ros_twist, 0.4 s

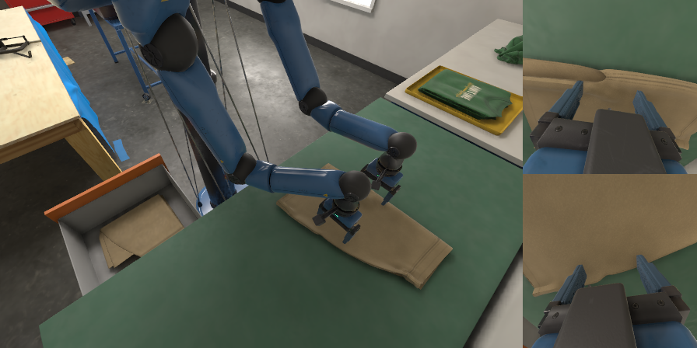R 520 -162 269, 0 0 -100, 94 -33 0, 94. L 589 32 270, 0 0 -100, 94 -33 0, 94. Base. Camera 501 -555 970, -32 52 -79, 86 51 -2

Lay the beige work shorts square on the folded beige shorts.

right_twist: {linear: {x: 0.001, y: 0.000, z: -0.029}, angular: {x: 0.00, y: 0.00, z: 0.00}}
right_gripper: {position: 0.094}
left_twist: {linear: {x: -0.001, y: -0.003, z: -0.029}, angular: {x: 0.00, y: 0.00, z: 0.00}}
left_gripper: {position: 0.094}
cmd_vel: {linear: {x: 0.000, y: 0.000}, angular: {z: 0.000}}
